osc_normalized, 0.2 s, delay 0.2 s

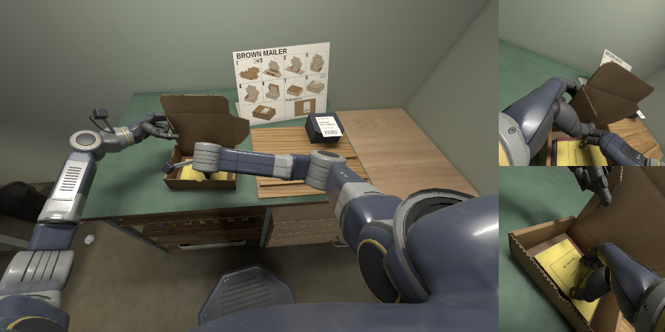R 514 40 865, 5 2 -100, 99 9 5, 57, tips 16 11 124, 21 83 125, 4 83 125, -12 84 121, -28 86 109. L 612 103 988, -14 -93 -34, -99 15 0, 54, tips 16 -7 124, 24 -75 125, 7 -75 126, -10 -41 69, -21 -40 59. Base. Head -14 54. Camera 100 -18 1418, 56 -14 -81, -25 -97 0

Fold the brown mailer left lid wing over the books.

[0.000, 0.000, 0.000, 0.000, 0.000, 0.000, -0.19, 0.000, 0.000, 0.000, 0.000, 0.000, 0.000, 0.000, 0.000, 0.000, 0.000, 0.000, 0.000, 0.000, 0.000, 0.000, 0.015, 0.096, -0.003, -0.003, 0.000, 0.027, 0.05, -0.006, -0.014, -0.002, 0.000, 0.000, 0.000, 0.000, 0.000, 0.000, 0.000, 0.000, -0.009, 0.000, 0.000, 0.000, 0.000, 0.000, 0.000, 0.000, 0.000]
